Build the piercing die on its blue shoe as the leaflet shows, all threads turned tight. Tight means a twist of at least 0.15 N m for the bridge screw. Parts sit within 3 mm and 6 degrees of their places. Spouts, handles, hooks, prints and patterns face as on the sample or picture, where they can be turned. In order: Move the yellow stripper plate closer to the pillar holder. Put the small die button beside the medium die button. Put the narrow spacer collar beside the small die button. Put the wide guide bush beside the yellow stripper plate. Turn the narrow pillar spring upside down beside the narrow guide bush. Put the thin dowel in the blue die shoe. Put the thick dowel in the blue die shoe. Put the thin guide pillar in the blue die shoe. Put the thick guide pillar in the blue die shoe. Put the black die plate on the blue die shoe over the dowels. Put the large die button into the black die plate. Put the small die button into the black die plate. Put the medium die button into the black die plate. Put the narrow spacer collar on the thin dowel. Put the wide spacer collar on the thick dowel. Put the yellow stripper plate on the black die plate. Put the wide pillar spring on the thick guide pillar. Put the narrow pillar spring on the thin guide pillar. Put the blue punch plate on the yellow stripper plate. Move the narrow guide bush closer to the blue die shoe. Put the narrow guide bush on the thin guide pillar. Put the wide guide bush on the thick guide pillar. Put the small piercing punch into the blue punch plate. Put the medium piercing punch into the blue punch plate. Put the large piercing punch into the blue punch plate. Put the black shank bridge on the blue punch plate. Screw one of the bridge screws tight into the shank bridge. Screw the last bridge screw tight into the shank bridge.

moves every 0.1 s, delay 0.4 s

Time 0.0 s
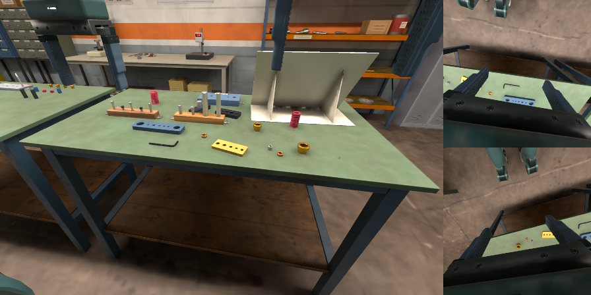C533 R533513304500600500403500525110e581476249 L444526343501600500403501525110e404491282 E514533

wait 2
L498500499
L495500498500499499500
L492499497500498499500
L489499496501497498500e493501491
L487500494501497497500e491501487
L484500493501497497500e488504487
L482501492500496496500e486506486
L481503491500496495500e485508485
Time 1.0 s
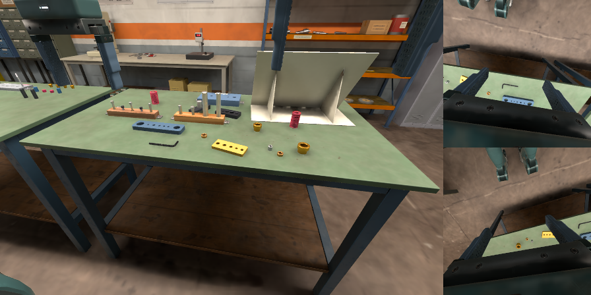C533 R533513304500600500403500525110e581476249 L441525341503600501403502523110e401492280 E514533

L481504489500496495500e484510483
L481506488500496494500e483512482
L482508487500496493500e482515482
L483511487500497492500e481518483
L486513487499498491500e481521484
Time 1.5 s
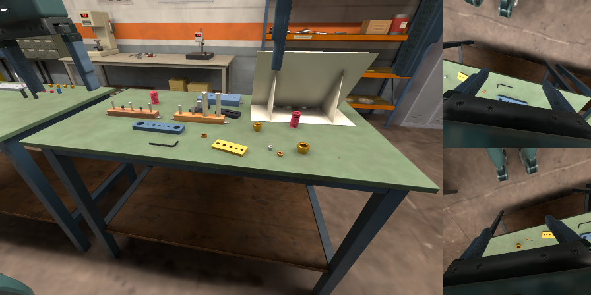C533 R533513304500600500403500525110e581476249 L431527337511599502402510516110e393496272 E514533

L490515487499499490500e482523486
L493517487499500489500e483526487
L497518488498502489500e484529490
L501520489498504489500e486530494
L506521491499506490500
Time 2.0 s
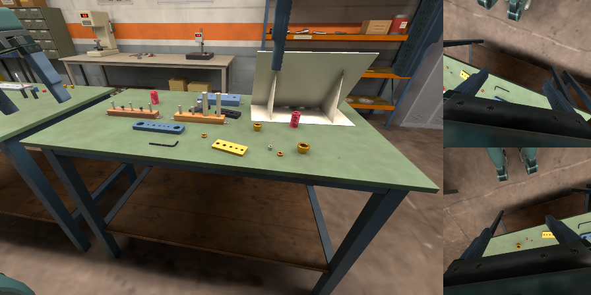C533 R533513304500600500403500525110e581476249 L423533330527596503404527511110e383507262 E514533

L510521493500508490500
L514520495501511491500e492534508
L518519496502513492500e494536513
L521518498503515493500e498532519
L525516499504517495500e500529522
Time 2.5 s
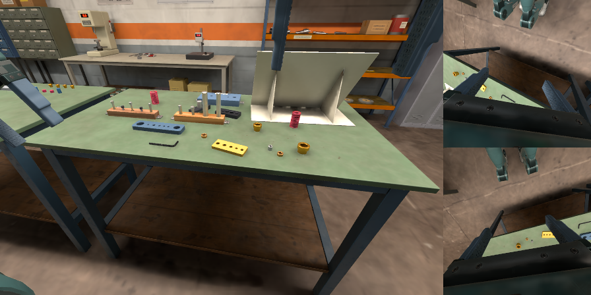C533 R533513304500600500403500525110e581476249 L424544324547588498413546519110e375524260 E514533

L528514499505519497500e504525526
L530511499506520498500e507521529
Re500500500 L532508499506521499500e510516530
L533506497507521500500e512509531
L535503496509523502500e514505534
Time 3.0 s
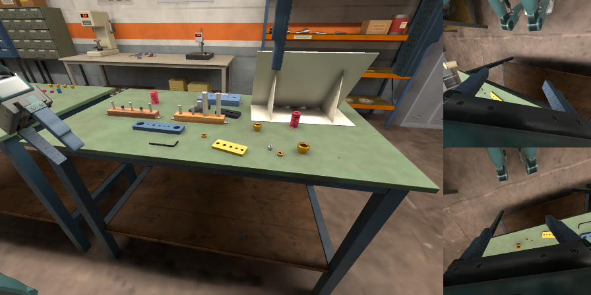C533 R533513304500600500403500525110e581476249 L439554323554583486431553550110e375541270 E514533

Re501499500 L533502496509522503500e516499531
Re501501500 L529500495509520504500e516494528
Re500502500 L526499494509519505500e517490526
L524499494509519506500e518486524
L521498494509518507500e517483521
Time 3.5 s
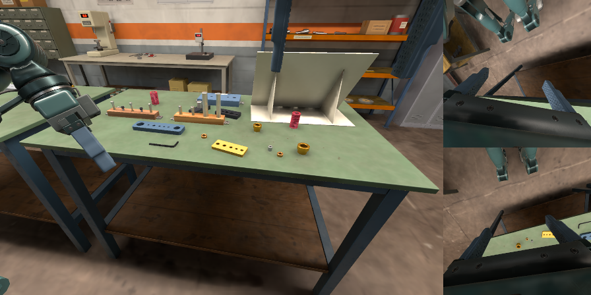C533 R533513304500600500403500525110e581476249 L455557321546586479454543577110e382546287 E514533

L518498494509516508500e516482518
L515498494509514508500e515482515
L512498495509513508500e516481513
L510498496508512508500e514481510
L508498497507511507500e513480507
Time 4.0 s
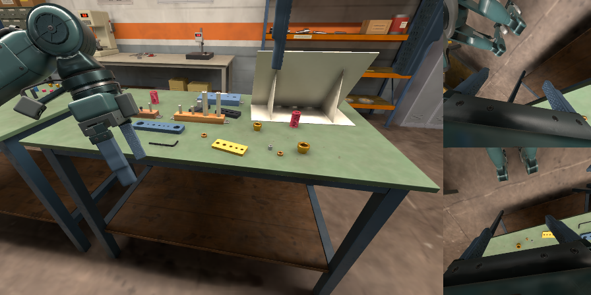C533 R533512304500600500403500525110e581476249 L468556318526595482480524595110e391537300 E514533

L506498498507509507500e511484506
L505499498506507506500e510485504
L504499498505506505500e508486502
L502498499504505505500e507488502
L501499499503504504500
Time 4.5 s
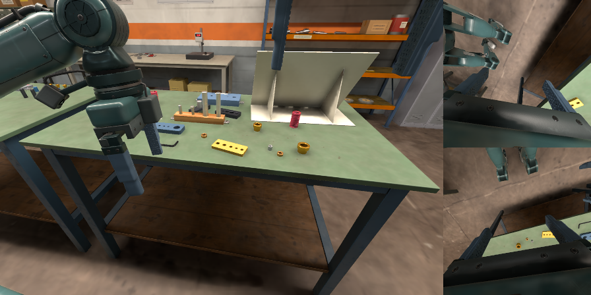C533 R533513304500600500403500525110e581476249 L473555316509599493500507600110e399527305 E514533

L501500500502502502500
L500500500501501501500
hold
hold
hold
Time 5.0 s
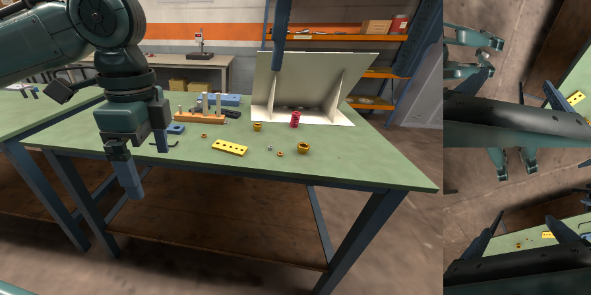C533 R533513304500600500403500525110e581476249 L474555315501600500508500600110e402522307 E514533

R502500500500501500500
R508500501500504500500
R518500503501509500500
R530500504502515500500e521506495
R541502504502521500500e529510494
R551505503501527500500e534512492 Le500496499
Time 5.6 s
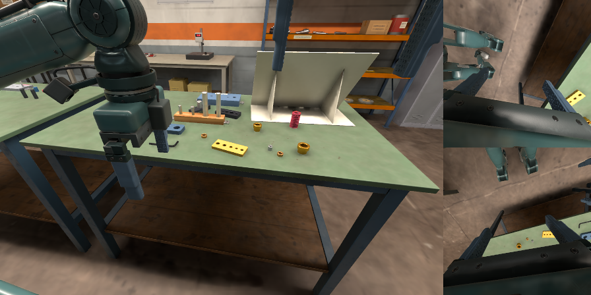C533 R534513305500600500404500528110e582476249 L474555315500600500508500600110e403522307 E514533

R559509502501531501500e538516489
R564513499501534501500e541520486
R567518496500536500500e541524484
R566522493500537500500e540527482
R563526490500537501500e538530480
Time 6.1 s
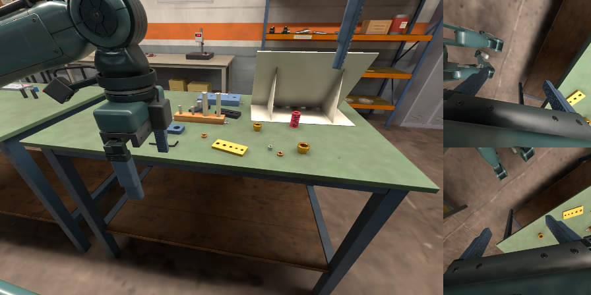C533 R558515306500600503425498566110e598482244 L474554315500600500508500600110e402521306 E514533

R559529487499536501500e535531480
R552530485498534500500e530531481
R544529484498531500500e524529482 L500500500
R536527485498526500500e519527483
R528523487499521500500e514522486
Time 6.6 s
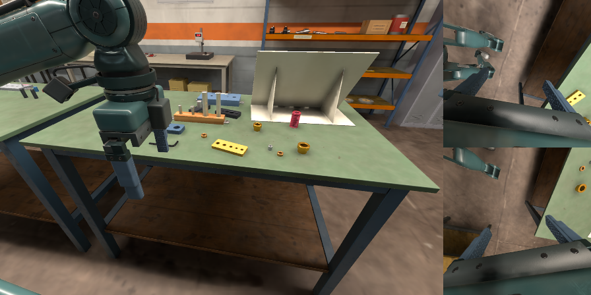C533 R594527302500600503485497599110e620497234 L474554315500600500508500600110e402521306 E514533

R519517491499515500500e509516490
R511510494499509500500
R505505497499504500500 L500500500
hold
hold
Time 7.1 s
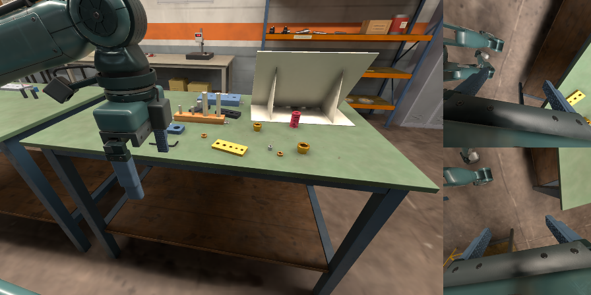C533 R612541295500600501530499595110e629511225 L474554315500600500508500600110e402521306 E514533

hold
B504502496
B513506488
B524512477
B535517466
B544521458
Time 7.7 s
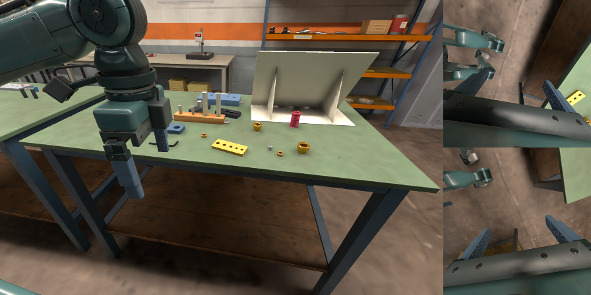C533 R613542294500600500534500594110e630512225 L474554315500600500508500600110e403521307 E514533

R500500501 B550523452
B555525447
B557525445
B556525446
B553524449
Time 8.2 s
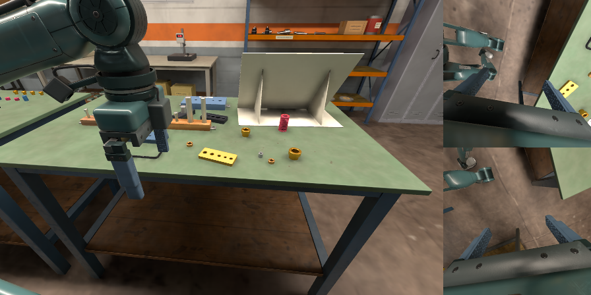C533 R613542294500600500534500594110e629512225 L474554315500600500508500600110e403521312 E514533

B547522454
B539518461
B530514471
B519509481
B508504492
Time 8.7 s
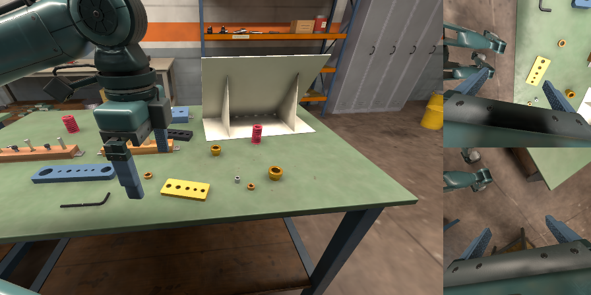C533 R613542294500600500534500594110e630512225 L474554315500600500508500600110e403521310 E514533

hold
hold
hold
hold
hold
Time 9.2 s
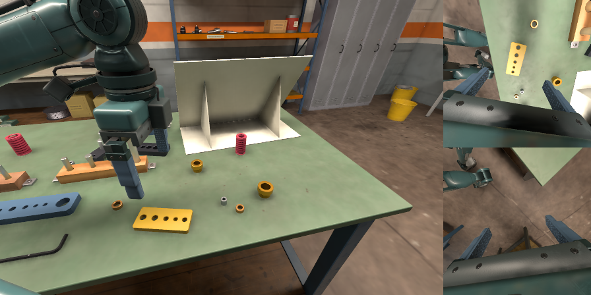C533 R613542294500600500534500594110e630511225 L474554315500600500508500600110e402521306 E514533

L500510499500500500460
L500521499500500500460
L500532499500500500460
L500539499
L500539498
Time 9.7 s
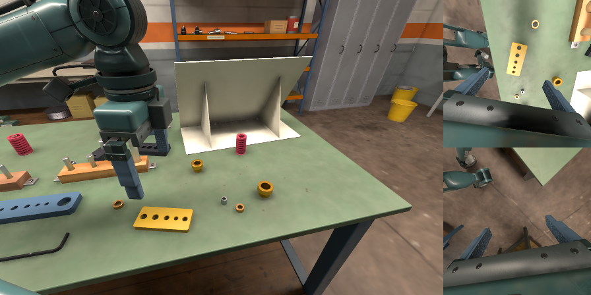C533 R613542294500600500534500594110e630512225 L474556315500600500508500600105e402522306 E514533

L500535498
L500527499e498508500
L500520500
L501510500
hold
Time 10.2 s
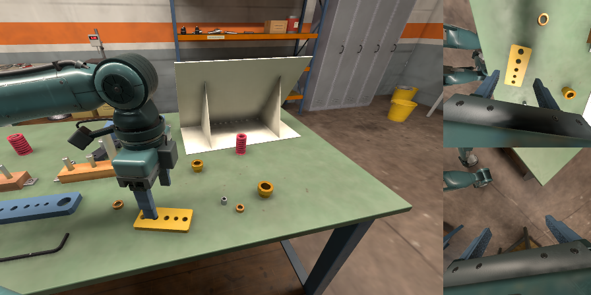C533 R613542294500600500534500594110e630512225 L474575314500600500508500600065e400530307 E514533

L500500500
hold
L500501500
L500506500
L499511500
L499514500
L500514500500500500474
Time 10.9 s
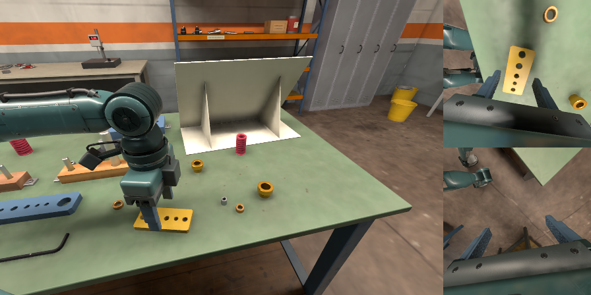C533 R613542294500600500534500594110e630512225 L474581314500600500508500600065e399532307 E514533

L500509500
L500503500
hold
hold
hold
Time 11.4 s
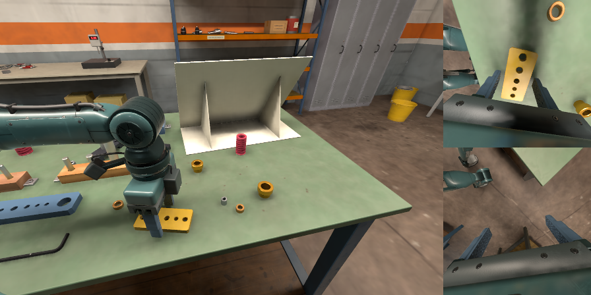C533 R613542294500600500534500594110e630512225 L474587314500600500508500600058e399535307 E514533

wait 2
L499487501
L497472502
L490458506500499500500
L481451512500498500500
L470454519500497500500e484491482
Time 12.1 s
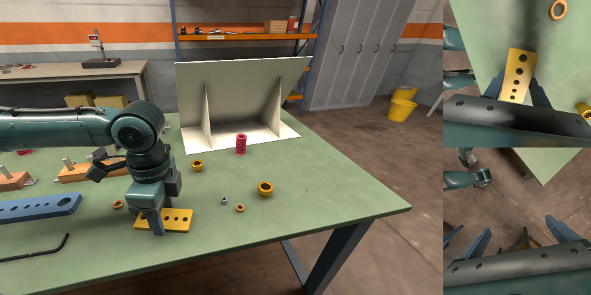C533 R613542294500600500534500594110e630512225 L474586314500600500508500600050e399534307 E514533

L460462524500497500500e481497479
L454469528500496500500e482502480
L451474530500496501500e484503482
L450478530501496501500e488503485
L449481531501495501500e490500486
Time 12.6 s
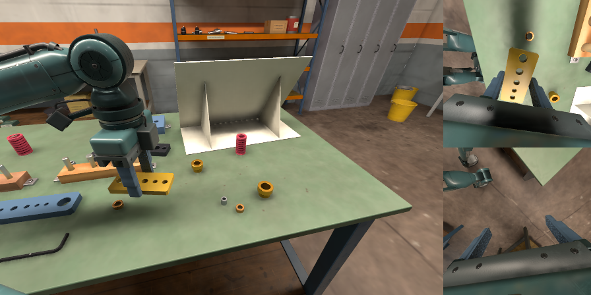C533 R613542294500600500534500594110e630512225 L461562322500600500504500600050e392529299 E514533

L448483532500495501500e493492487
L448484532500495501500e496487489
L448487532501495500500e498488492
L447489532501496501500e502488498
L446492533500495501500e506489504
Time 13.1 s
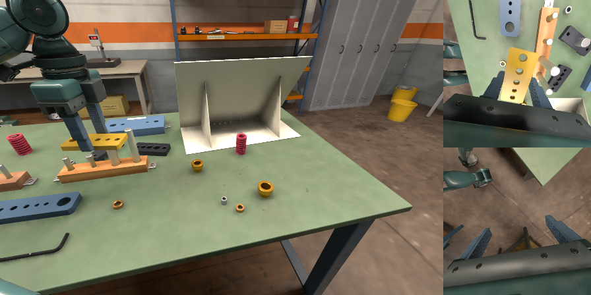C533 R613542294500600500534500594110e630511225 L433551339500600499496501600050e386529291 E514533

L446495533500495501500e509490508
L447501533501495501500e511493512
L448507533501495502500e515494517
L451520530500495502500e516499518
L457532527500496501500e516505520
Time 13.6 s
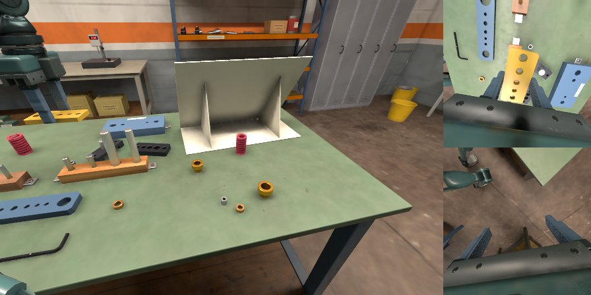C533 R613542294500600500534500594110e630512225 L404546356501600499487501599050e388523291 E514533

L467545520501497501500e507514514
L479553514501498502500e500518506
L488554508
L494548504
L498538501
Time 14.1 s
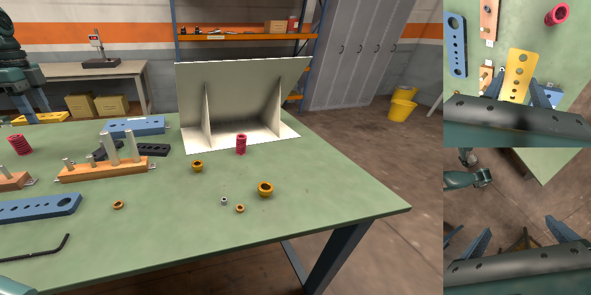C533 R613542294500600500534500594110e630512224 L380560371501600500479501598050e394525300 E514533

L499528500500500500500
L500514500
L500503500
L501499499
hold
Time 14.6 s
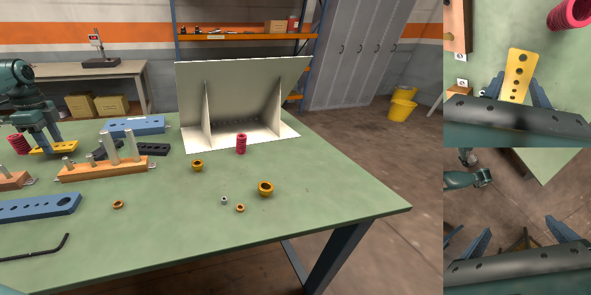C533 R613541294500600500534500594110e630511225 L377584373500600500478500598050e392534300 E514533

hold
L500498500
hold
L500499500
L500502500
L501504500
L501504500
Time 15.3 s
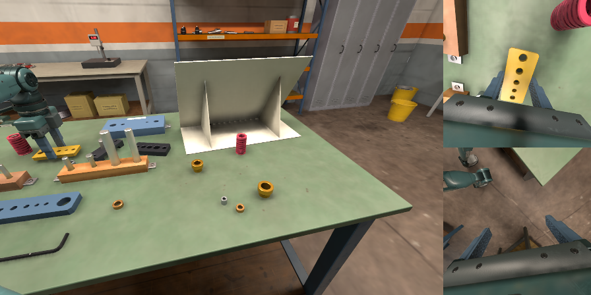C533 R613541294500600500534500594110e630511225 L377585373500600500478500598050e391534300 E514533

L500503500
L500498500
hold
hold
hold
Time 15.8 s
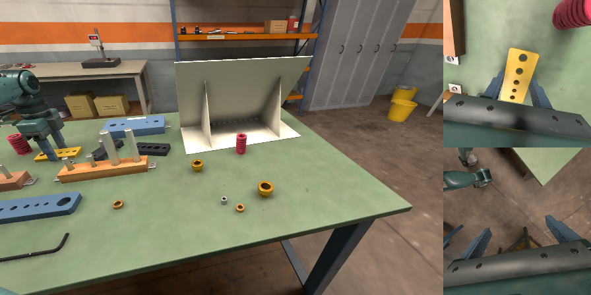C533 R613541294500600500534500594110e630511225 L377587373500600500478500598050e391535300 E514533

hold
hold
L500499499500500500512
L500500499
L500500500
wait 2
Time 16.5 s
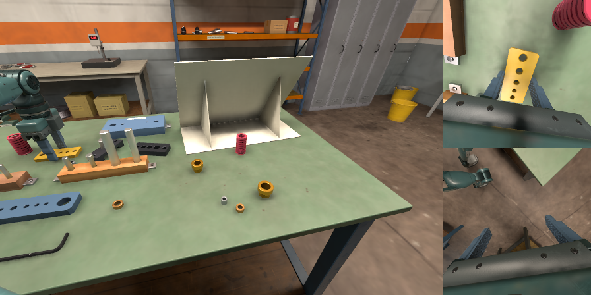C533 R613541294500600500534500594110e630511225 L377587373500600500478500598055e391535300 E514533

hold
L500487499
L501472496
L507461484
L514459472500501500470
L523467463500502500500
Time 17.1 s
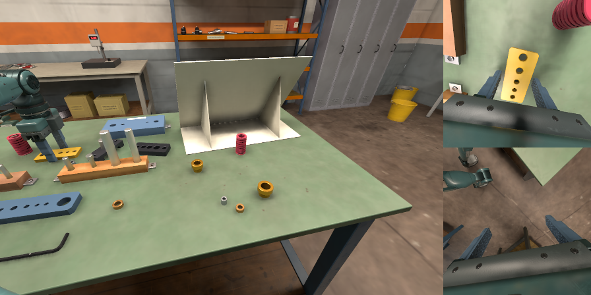C533 R613541294500600500534500594110e630511225 L377586373500600500478500598062e391534300 E514533

L533478457500503500500
L541486456500504500500
L547492458499505500500
L551497461499505499500
L554499464499505499500
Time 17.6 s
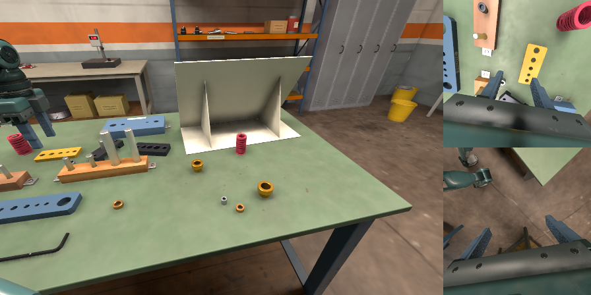C533 R613542294500600500534500594110e630511225 L387566357500600501481499598042e382534286 E514533

L556501466499505499500
L557503469499506499500
L559504473499506499500e505488508
L561505475499505499500
L561505478499505499500
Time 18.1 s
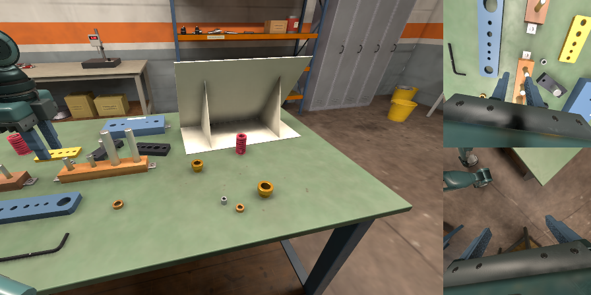C533 R613541294500600500534500594110e630511225 L411564339499600501489499599032e378539278 E514533

L562507481498505499500
L563507484499505499500
L564508487499506499500e534471536
L565509490499506499500e541470537
L565509494499505499500
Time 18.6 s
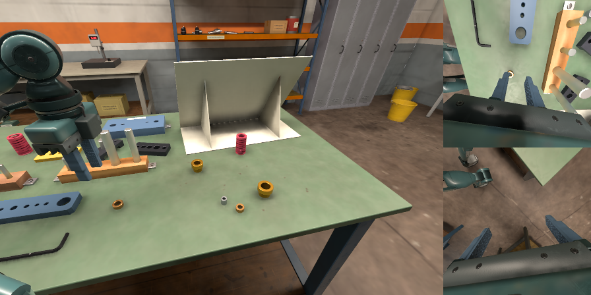C533 R613541294500600500534500594110e630511225 L443566325499600501500499600032e384530288 E514533

L565511499499505499500
L564513503499506499500
L558515508500505499500e554492527
L550516511500504498500e547497520
L535518511
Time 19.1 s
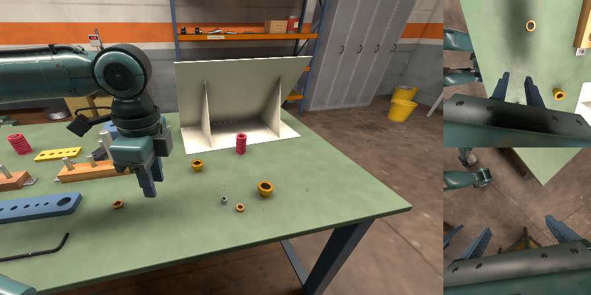C533 R613541294500600500534500594110e630511225 L478570320499600500510500600032e408516308 E514533

L521519509
L510512505
L503504502
hold
L500501500
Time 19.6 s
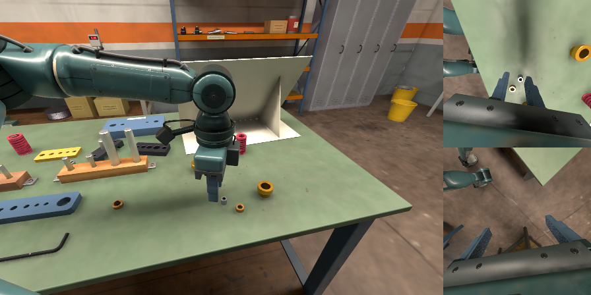C533 R613541294500600500534500594110e630511225 L503578324500600500516500599032e429516318 E514533

hold
hold
L501504501
L503508501
L502510501
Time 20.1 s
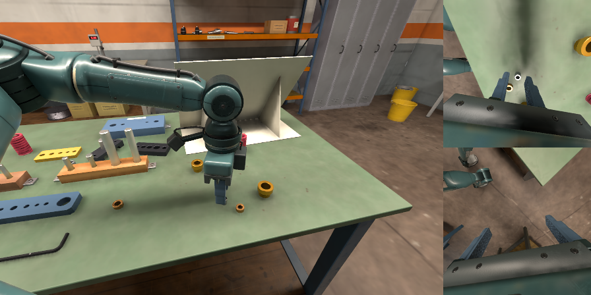C533 R613541294500600500534500594110e630511225 L504581325500600500516500599032e430516319 E514533

L501509501500500501475
L500506500
L500503500
hold
hold
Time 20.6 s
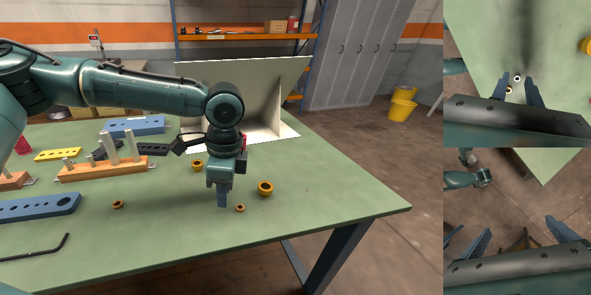C533 R613541294500600500534500594110e630511225 L505584326500600500516500599031e431518320 E514533

hold
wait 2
L492490498
L482480496
L464478497500498499500e463493484
L448481499500496500500e449498477
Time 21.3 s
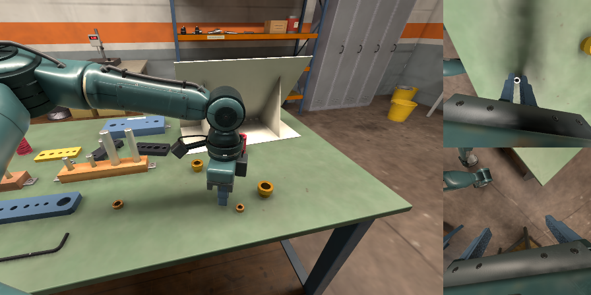C533 R613541294500600500534500594110e630511225 L505585326500600500516500599012e431518320 E514533

L439484501500495500500e444505471
L436486505500494501500e445512468
L436487509499494501500e450516466
L436488511499494501500e456519465
L436489513500494501500e463521466
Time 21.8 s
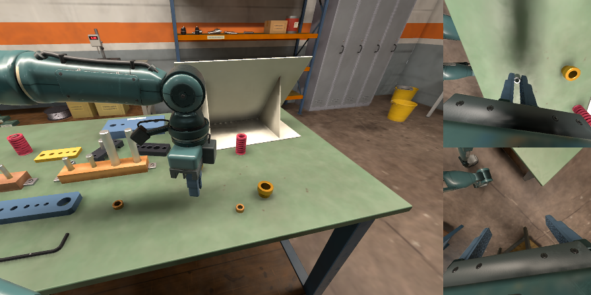C533 R613542294500600500534500594110e630511225 L483575325501600501511499599012e409517310 E514533

L436490516500494501500e469522468
L436491517500494501500e476522472
L436492519500494501500e481519475
L437493521500494501500e487513480
L437494523500494501500
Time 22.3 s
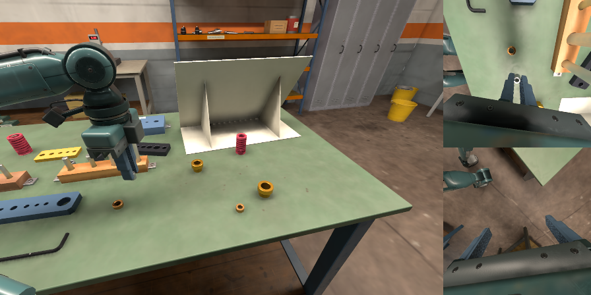C533 R613541294500600500534500594110e630511225 L445568332501600500499500600012e386528291 E514533

L438497525500493501500
L438500527500493501500
L440506530501494502500
L445513531501494502500
L458526527500495501500
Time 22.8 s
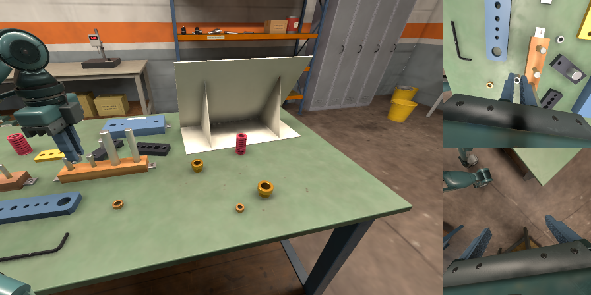C533 R613541294500600500534500594110e630511225 L411565344501600499487501599012e379536281 E514533

L472536521500497501500
L486535513
L495528506
L499516502
hold
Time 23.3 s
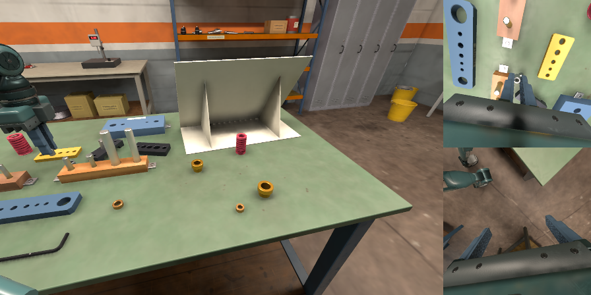C533 R613541294500600500534500594110e630511225 L389576357501600499479501598012e380537284 E514533

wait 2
L500501500
L500503501
L500505501
L500506500
L500505500
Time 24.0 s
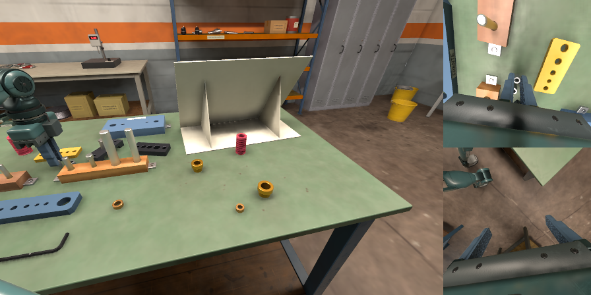C533 R613541294500600500534500594110e630511225 L388583358500600500479500598012e380538284 E514533

L500500500
hold
hold
hold
hold
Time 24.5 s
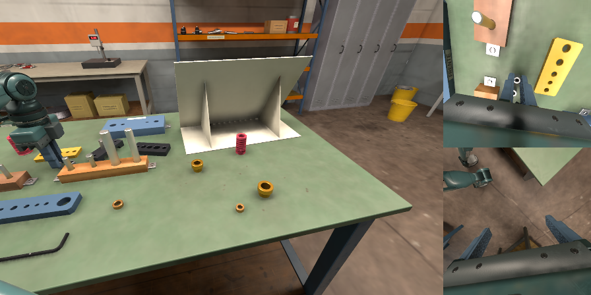C533 R613541294500600500534500594110e630511225 L388585359500600500479500598012e380539284 E514533

hold
L500500500500500500513
hold
hold
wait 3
L500485500
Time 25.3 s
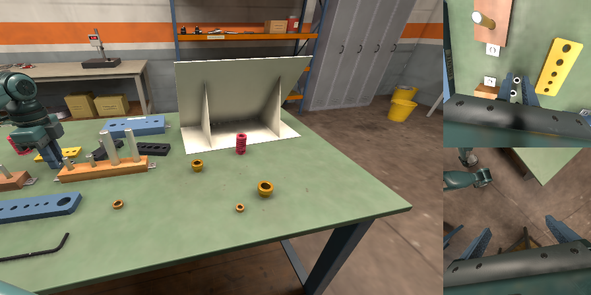C533 R613541294500600500534500594110e630511225 L388585358500600500479500598025e380539284 E514533

L502469500
L510455498
L520448494500500500508
L534452490500502500500
L547462486500504500500
L556472483500505500500e505487504
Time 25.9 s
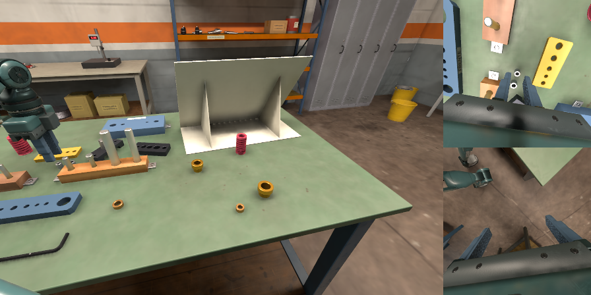C533 R613541294500600500534500594110e630511225 L390573358500600500479500598025e381536285 E514533

L560479482500505500500
L561484482499505500500
L563488482499506499500
L564492481500506499500e515484515
L564494481500505499500e518481516
